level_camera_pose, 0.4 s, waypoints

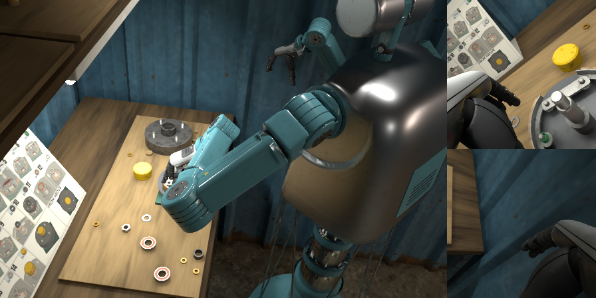R 253 709 1299, 0 100 0, -65 0 76, 96, tips 15 -12 123, 21 106 124, 4 106 125. L -57 853 893, 0 100 0, 100 0 7, 67, tips 15 9 124, 16 -102 125, 7 -43 74. Base. Camera 962, 5 63 77, 100 -7 0
R563677575500600500435500576096t500500500i500500500m500500500 L486713473500600500600500507067t500500500i500500500m500500500 B500500500

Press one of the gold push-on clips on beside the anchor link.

L487712460500600500600500498042t500481490i499515495
